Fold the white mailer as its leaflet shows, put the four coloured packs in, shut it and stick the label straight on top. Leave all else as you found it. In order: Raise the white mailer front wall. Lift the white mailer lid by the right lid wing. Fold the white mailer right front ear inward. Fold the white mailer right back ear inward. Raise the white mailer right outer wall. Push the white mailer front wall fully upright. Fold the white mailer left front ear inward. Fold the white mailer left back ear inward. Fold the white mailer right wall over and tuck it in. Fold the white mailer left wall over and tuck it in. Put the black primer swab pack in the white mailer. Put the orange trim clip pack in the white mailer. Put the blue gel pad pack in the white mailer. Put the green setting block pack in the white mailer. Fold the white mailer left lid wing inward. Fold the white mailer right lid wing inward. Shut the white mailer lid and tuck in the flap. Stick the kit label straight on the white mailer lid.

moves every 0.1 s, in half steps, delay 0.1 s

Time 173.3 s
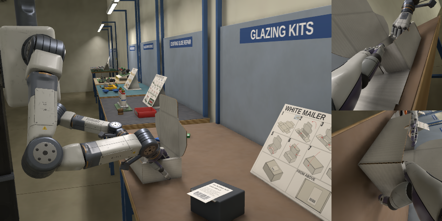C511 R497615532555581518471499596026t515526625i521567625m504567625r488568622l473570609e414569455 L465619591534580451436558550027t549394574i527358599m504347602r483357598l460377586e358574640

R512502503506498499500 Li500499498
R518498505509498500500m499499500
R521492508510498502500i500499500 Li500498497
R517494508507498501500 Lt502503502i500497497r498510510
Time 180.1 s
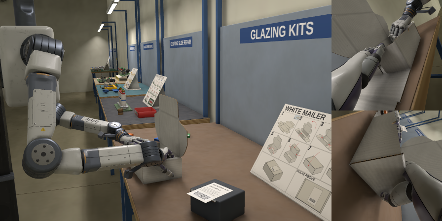C511 R500613534554576536474475593014t512534625i521563625m504563625r488562622l473566609e414571457 L464619591534580451436558550026t549394574i527359600m504347602r483357599l460377586e358574640

R503520496500492496500t507536483i499486495m500493497r500495498
R502512499497492495500i499491497 Lr498510510
R503506501497492495500l500497499
R503498501497494495500t507531485 Lt500501503r497509509
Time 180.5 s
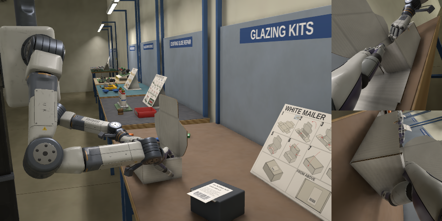C511 R500613533554578532473481594005t512538624i520556622m504559623r487562622l473566610e415570456 L465619590534580451436558550027t549395574i527359600m504347602r483356598l460377586e358574640

R501496502498494496500t507535482i500491496m500494498 Lt499501503
Rt507536481i500489495 Lr496509509
R501498502t507537480i500488495m500492497 Lt500502502
hold
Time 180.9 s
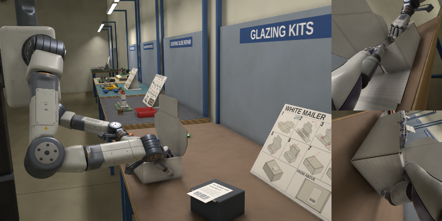C511 R500613533554578530471484594004t513538624i520556623m504559624r487562622l473565609e416569455 L465619590534580451436558551027t549394574i527359600m504347602r483356598l460377586e358574640

Rt506537480 Lr496508509
Lt500501503
Lr495509509
Lt499501503r495508508
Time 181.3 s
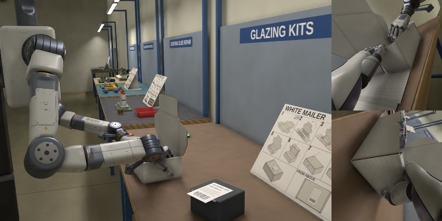C511 R500613533554578530471484594004t513538624i520556623m504559624r487562622l473565609e415569455 L465619590534580451436558551027t550394574i527359600m504347602r483354596l460377586e358574640

Lt500502502
Lt502502502r495509509
Lt501502502
Lt500501503
R501500502
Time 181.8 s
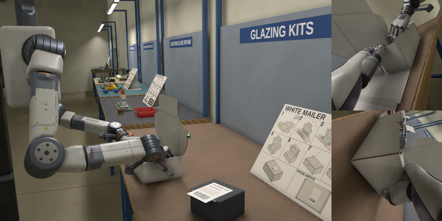C511 R500613533554578530471484594004t513538624i520556623m504559624r487562622l473565609e415569455 L465619590534580451436558551027t550394574i527358600m504347602r483355597l460377586e358574640

R499500503
Lt501502502r495510510
Lt503503502
Lt501503502
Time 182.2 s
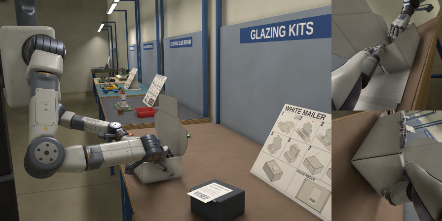C511 R500613533554578530471484594004t513538624i520556623m504559624r487561622l473565609e415569455 L465619590534580451436558551026t550394574i527358600m504347602r482355597l460377586e358574640

Lt503503503
Lt502502503
R499508503509498496500
R499514503514500493500 Lt500502503
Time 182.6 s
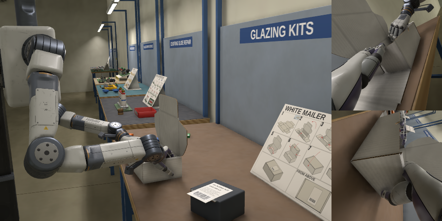C511 R500613533554578530471484594004t513538624i520556623m504559624r487561622l473565609e415569455 L465619590534580451436558551027t550395574i527358599m504347602r482355597l460377586e358574640

R498518501515500490500
R498524501515500489500t505538479m501493496l500499500
R498530501515498484500t507539479i500491496m501494497l500498500 Lt501502503r496510510
R497534499513498481500 Lt500502503
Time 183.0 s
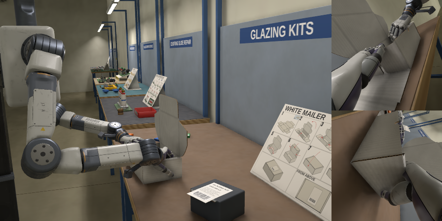C511 R500613533557575533473478594004t513537624i521555622m504558624r487562622l473566609e413570456 L465619590534580451436558550027t549394574i527358599m504347602r482355597l460377586e358574640

R496538500 Lt500501503
R493542499516500497500 Lr497511510
Rr500495498l499498500
Rt500539478 Lr498510510
